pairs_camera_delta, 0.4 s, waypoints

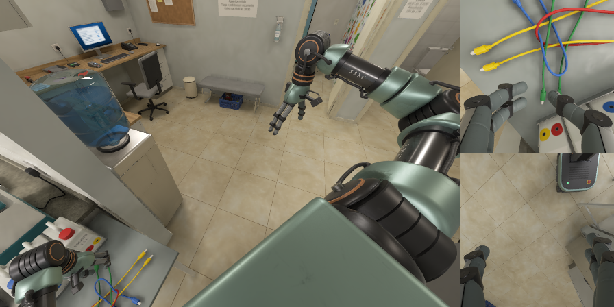R 215 -115 573, 0 68 73, -83 40 -38, 126, tips 0 -75 146, 12 74 147, -12 74 147. L -493 425 571, -3 65 76, -81 43 -40, 27, tips 0 23 146, 12 -21 146, -12 -21 146. Base. Head -34 47. Camera 1644, 0 -68 -74

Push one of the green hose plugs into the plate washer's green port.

R: position x=-1 y=+1 z=-3 rotation rx=+0.2 ry=+0.1 rz=-0.1 | L: position x=-1 y=+1 z=-1 rotation rx=+0.2 ry=+0.1 rz=+0.0 grip=+1 thumb thumb_x=+0 thumb_y=+0 thumb_z=+0 index index_x=+0 index_y=-1 index_z=+1 middle middle_x=+0 middle_y=-1 middle_z=+1 | base forward=+4 left=-7 turn_left=-1.1
